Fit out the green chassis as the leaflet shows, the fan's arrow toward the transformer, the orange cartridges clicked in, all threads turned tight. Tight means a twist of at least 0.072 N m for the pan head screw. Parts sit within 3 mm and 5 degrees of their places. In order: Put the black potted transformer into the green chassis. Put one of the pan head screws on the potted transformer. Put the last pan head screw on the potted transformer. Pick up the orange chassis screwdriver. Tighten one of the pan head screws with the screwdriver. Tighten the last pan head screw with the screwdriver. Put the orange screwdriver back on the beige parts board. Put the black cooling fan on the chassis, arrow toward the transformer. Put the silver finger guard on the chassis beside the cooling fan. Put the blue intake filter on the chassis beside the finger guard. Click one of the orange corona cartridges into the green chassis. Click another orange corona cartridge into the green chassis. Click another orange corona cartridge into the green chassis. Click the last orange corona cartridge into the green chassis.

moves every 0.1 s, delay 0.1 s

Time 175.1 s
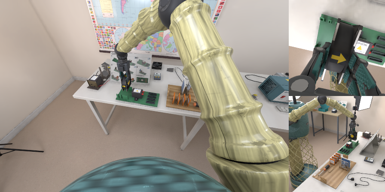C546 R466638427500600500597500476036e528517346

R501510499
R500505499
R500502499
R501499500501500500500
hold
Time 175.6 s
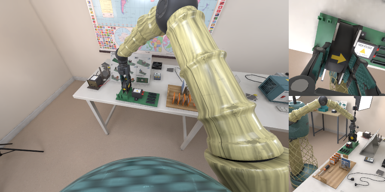C546 R466644427499600500597500476036e527518347

R500498499
hold
hold
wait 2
R499500499
R498502499500500499500
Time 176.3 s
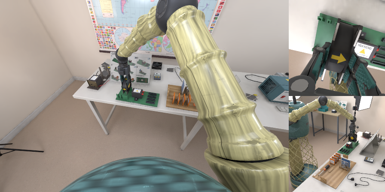C546 R466644427499600500597501476036e527518347

R497503499
R497502499500499499500
R498502499
R499503499
R500503499
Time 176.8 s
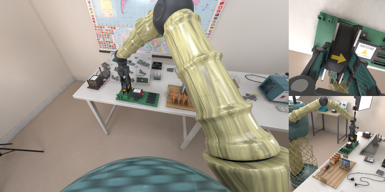C546 R465647427501600500597499477036e525520347

R500503499
R500503499
R500503499
R500503500
R500504500
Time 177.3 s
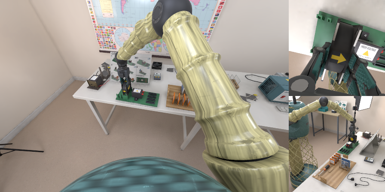C546 R465649426501600500597499477036e524522348

R500504500e502504503
R500503499
R500503499
R500503499
R500503500
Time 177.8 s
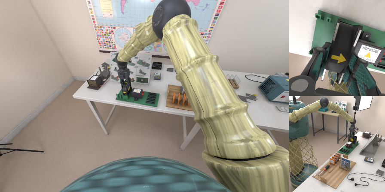C546 R465653426501600500597499477036e524524349

R500503500
R500503499
R500503499
R500503499
R500504500
